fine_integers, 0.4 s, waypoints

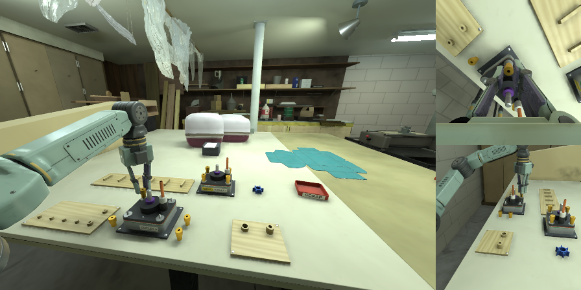R 742 43 95, 0 1 -100, 39 -92 -1, 18. Base. Camera 243 -34 370, 89 -36 -28, -37 -93 0
74230,4251,9548,-30717,-6296,-53,1753,0,0,0

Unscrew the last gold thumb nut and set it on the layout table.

74197,4162,9653,-25079,-18904,-55,1194,1,-6,-3
